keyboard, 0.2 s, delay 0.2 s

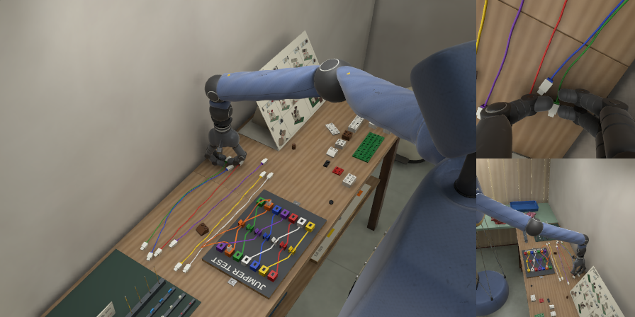R -56 1441 1473, 5 100 5, -97 3 23, 7, tips 0 -16 158, 15 13 160, -15 14 160. Base. Camera 1445, -1 69 72, 100 1 0

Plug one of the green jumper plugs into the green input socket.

> r12 x7 thumb 0 1 -1 index 0 -1 0 middle 0 -1 0
